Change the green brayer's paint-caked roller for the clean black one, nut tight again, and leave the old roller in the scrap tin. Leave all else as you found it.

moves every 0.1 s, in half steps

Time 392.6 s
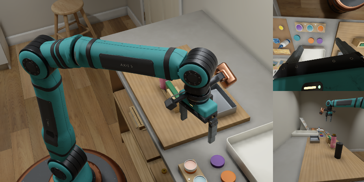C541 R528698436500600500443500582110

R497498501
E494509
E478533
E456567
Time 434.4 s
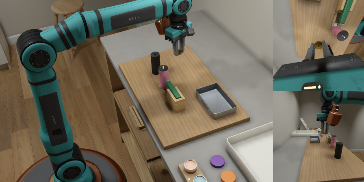C541 R527715560499600500419499442024

R533560529501602498500
R519592516501590498500
R508616507501570498500
R500624502500542498500
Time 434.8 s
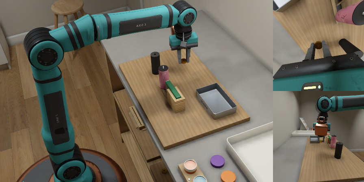C541 R531732563499600500400499491024

R498614500
R496584498
R496552498
R496524500
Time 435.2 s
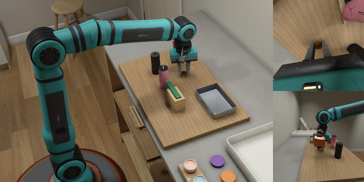C541 R530747563500600500400500495024

R498508500500500500520
hold
hold
hold
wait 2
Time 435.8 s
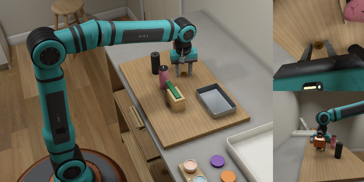C541 R530748563500600500400500495044

R498474500
R498446500500502500503
R498408500504512498500
R498386502510524498503
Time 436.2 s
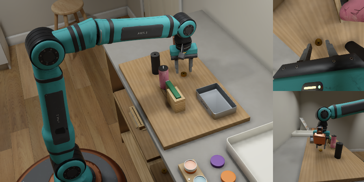C541 R530740563500600500400500497047

R496372502518548496500
R492374498526568496503
R481392490531584491500
R471418478532590487500
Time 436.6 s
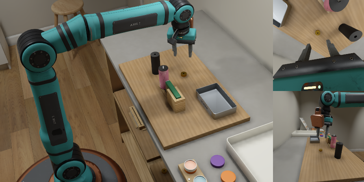C541 R529718563506599514406501534053

R452448462529594481500
R438470447527592479505
R422488433522586476500
R416498428518576476500
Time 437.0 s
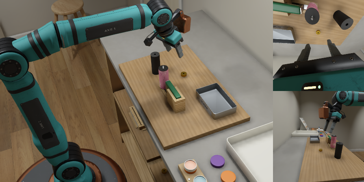C541 R520712555528594521440500580058

R425504436510558480500
R443504451506538485500
R469504472
hold
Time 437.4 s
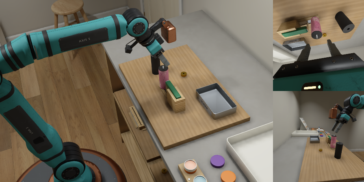C541 R509712545542589516465499594058

hold
hold
hold
R500516500
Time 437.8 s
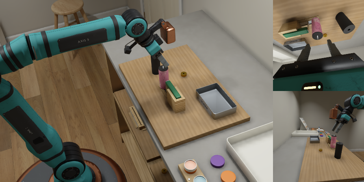C541 R508713545542589516465500594058

R504536501
R505560504
R505568504
R502560501
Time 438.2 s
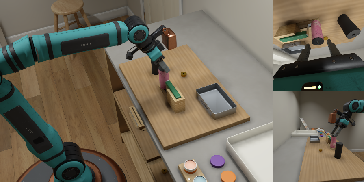C541 R510722546542589516465500594058

R498544499
R496522499
R498508499
hold
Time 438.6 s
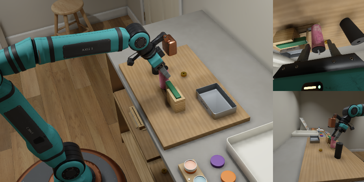C541 R510728546542589516465500594058

R498498499500502500460
R498498499500502500460
R498498499500500500460
R498498499500500500460
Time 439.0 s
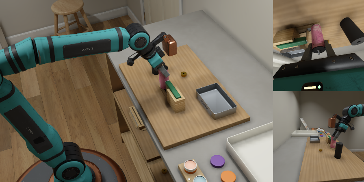C541 R510728546542589516465500594040

hold
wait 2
R498478499
R498452499
R498414499
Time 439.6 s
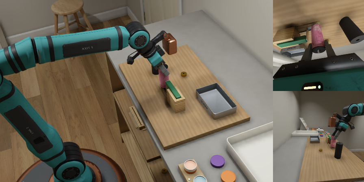C541 R510725546542589516466500594040

R498384499
R498362499
R504360495
R534390476500504500500
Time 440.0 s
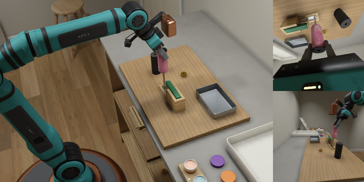C541 R510703546542589516466500594040

R572432454500508500500
R604476436500514500500
R619502425498516499500
R623514420499518497500
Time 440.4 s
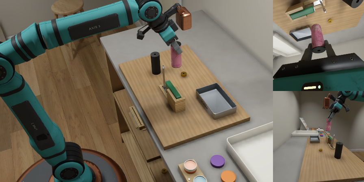C541 R526695536543589513472500596040

R624520419499518498500
R622526421501520498500
R618540425500520500500
R599568435498520500500
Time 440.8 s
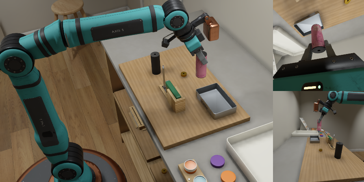C541 R548700522544589508483499599040

R576590450498518498500
R543590470498512498500
R518572486500508498500
R502542496
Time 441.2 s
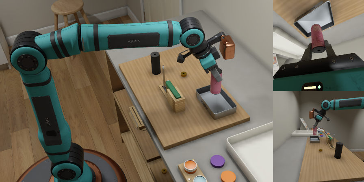C541 R559715515545589504492500600040

hold
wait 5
R496496502
hold
hold
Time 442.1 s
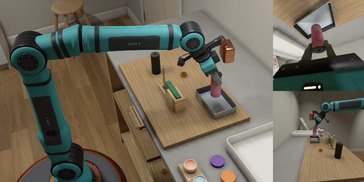C541 R559717515545589504492500600040

hold
R498514500
R498532500
R498550500
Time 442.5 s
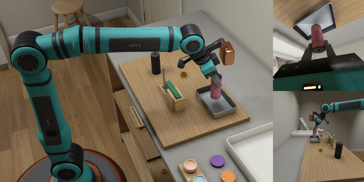C541 R559721515545589504492500600040

R496552500
R496542500
R496530500498500500518
hold
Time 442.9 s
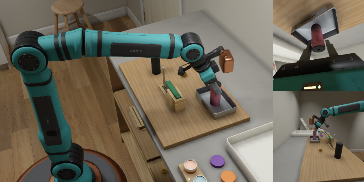C541 R559729515545589503492500600057

R496504502
hold
hold
hold
R498484500
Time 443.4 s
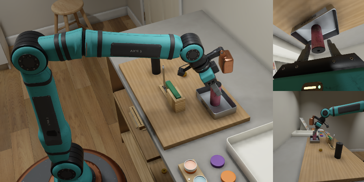C541 R558729515545589503492500600058

R498470500
R498446500
R494430504
R476416524500492500500
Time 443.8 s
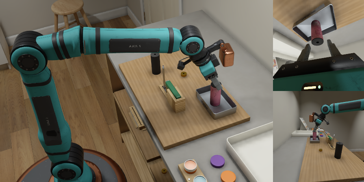C541 R558720516545589503492500600058

R450418548500484500500
R423442578500478500500
R404472597502474500500
R394496609502472500500
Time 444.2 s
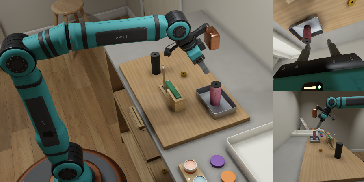C541 R545711530544589509478500598058

R390504611502470500500
R391504611500470500500
R391504610500470500500
R390504610502470501500
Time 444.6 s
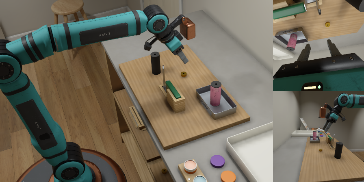C541 R526712550542589517461501592058

R390504609502472501500
R392504609502474501500
R397504603501478503500
R415502583501482503500
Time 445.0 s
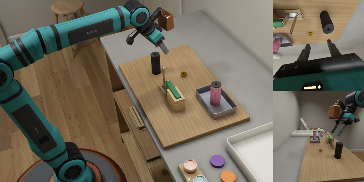C541 R507712569539589523448501585058

R438502561
R464502534502494501500
hold
hold
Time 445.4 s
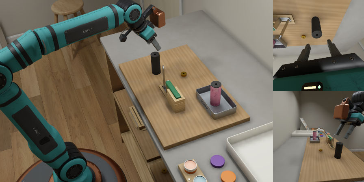C541 R501713575538589524444501583058

hold
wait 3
R499498497
hold
hold
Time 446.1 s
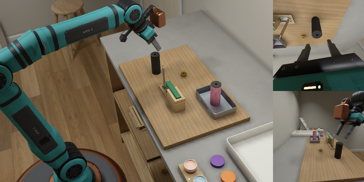C541 R501713574538589525444500583058

hold
R500520500
R503542502
R506568502
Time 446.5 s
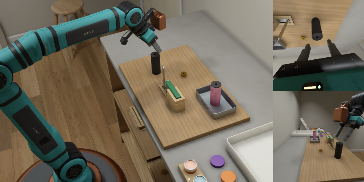C541 R501718575538589525444500583058

R504578501
R503570499
R500550500
R498526499
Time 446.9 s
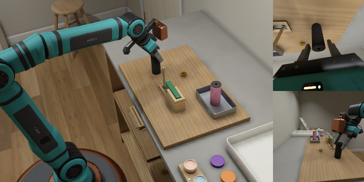C541 R502730575538589525444500583058

hold
hold
R498498499500500500460
R498498499500500500460
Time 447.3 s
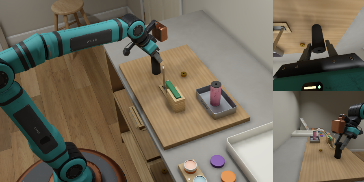C541 R502730575538589525444500583039

R498498499500500500460
R498498499500500500490
R498498499500500500490
R498498499500500500490
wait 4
R498466499
R498434499
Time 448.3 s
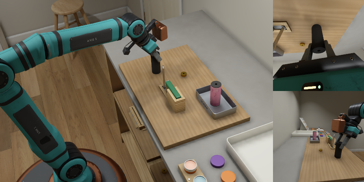C541 R502728575538589525444501583038

R498396499503504499500
R499380497503508499500
R503370485500514500500
R508374465500520500500
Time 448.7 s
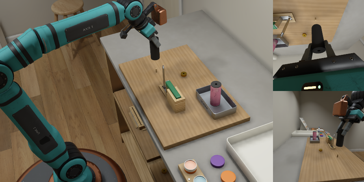C541 R502707574539589523449500586038

R517400430500524500500
R524430401500524500500
R529466382498520499500
R530490379498516499500
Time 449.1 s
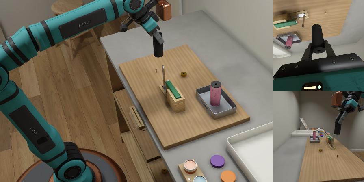C541 R507695556541589518461499592038

R524510404499512497500
R516520433
R507518466
hold
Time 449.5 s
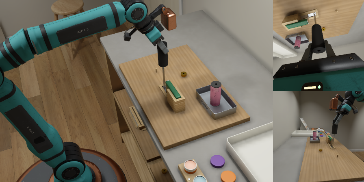C541 R510698545543589516465500594038

hold
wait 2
R498500499
R496502499
R496506499
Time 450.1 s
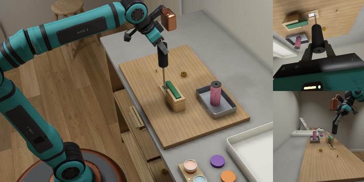C541 R510699545543589516465500594038

R496508499
R498512499
R498512499
R498510499
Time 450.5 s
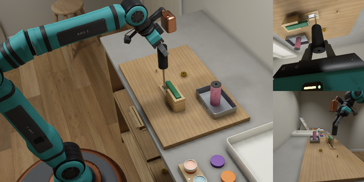C541 R510701545543589516465500594038

R498510499
R498510499
R498510499
R498506499
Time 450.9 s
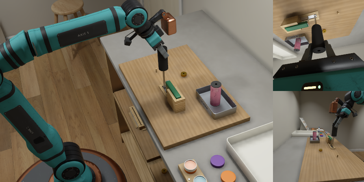C541 R510703545543589516465500594038

hold
hold
hold
R498520499
R498544499
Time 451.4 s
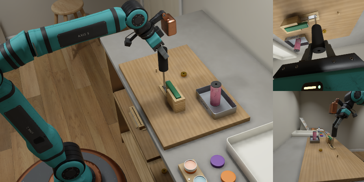C541 R510705545543589516465500594038

R498572499
R496584499
R496586499
R496578499
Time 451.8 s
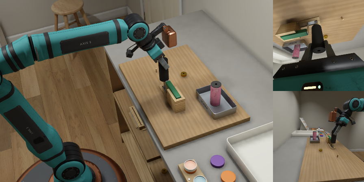C541 R510719545543589516465500594038

R498558499
R498538499500500500520
hold
hold
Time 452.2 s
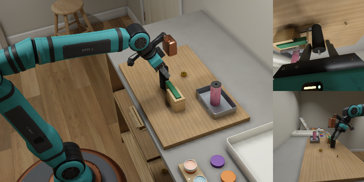C541 R510728545543589516465500594058

hold
hold
R498500499
hold
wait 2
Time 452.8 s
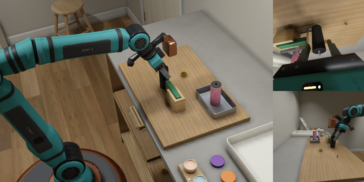C541 R510728545543589516465500594058

R498480499
R498458499500500500497
R498428499
R503410503499496502500
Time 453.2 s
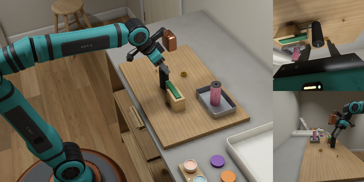C541 R510720545543589516465500594055

R524420526494470511500
R550444549488440519496
R571478568482416527500
R576498568478408527500
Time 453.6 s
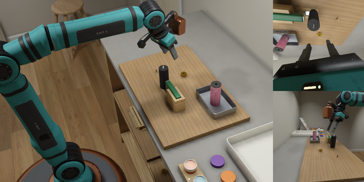C541 R518711554525595521434501575051

R568514562473406525500
R557528550471406519496
R543552536469406515500
R530576523470410511500
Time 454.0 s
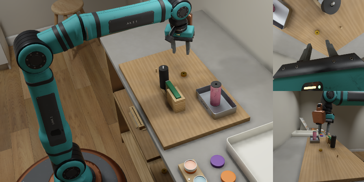C541 R529718563504599510403501525047

R516600511475428506500
R507610503482450503500
R500598498490474501500
R496572498
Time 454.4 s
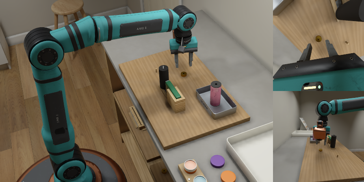C541 R530736563500600500400500495047

R496538500
R498514500
hold
hold
R498518500
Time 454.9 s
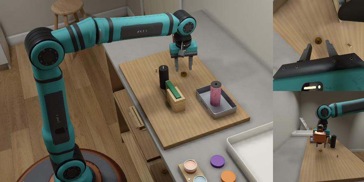C541 R530740563500600500400500495047

R498536500
R498544500
R498536500
R498520498
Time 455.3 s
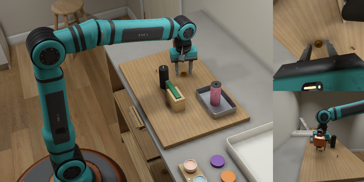C541 R530747564500600500400500495047

hold
hold
R498496500500500500460
R498496500500500500460
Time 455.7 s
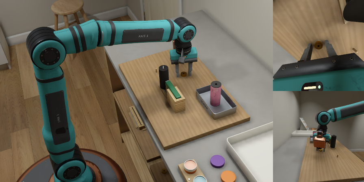C541 R530748563500600500400500495033

R498498500500500500467
R498498500
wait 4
R498472500
R498442500
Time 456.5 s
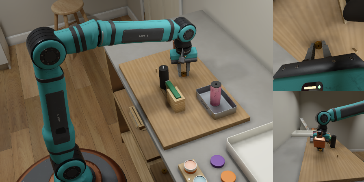C541 R530747563500600500400500495024

R498402500500492500500
R498378500500478500500
R496372498500450500500
R491380493500422500500
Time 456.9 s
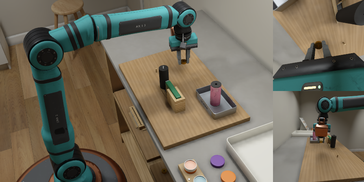C541 R530728563500600500402500482024

R479404484500404500500
R467428472500396500500
R450456461500396500500
R438478449500396500500
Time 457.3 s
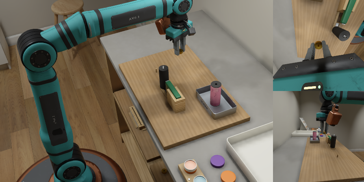C541 R525714559500600500431500428024

R424494437500398500500
R415502429498404501500
R425512440498426501500
R445516456498452501500
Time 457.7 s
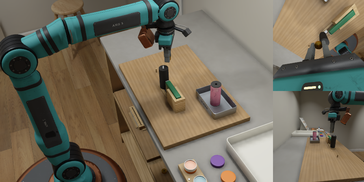C541 R511714548500600501483501401024

R470514477498478500500
R487506489
R496500498500498500500
hold
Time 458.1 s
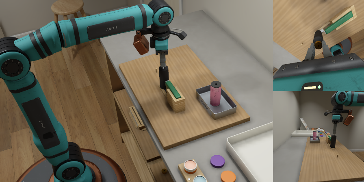C541 R508716545500600500493500400024

R498498500
hold
R498500498
R498502498
R498506500
R498508500
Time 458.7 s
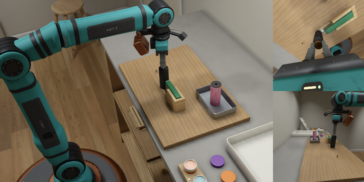C541 R508717545500600500493500400024

R498510500
R498510498
R498512498
R498510500
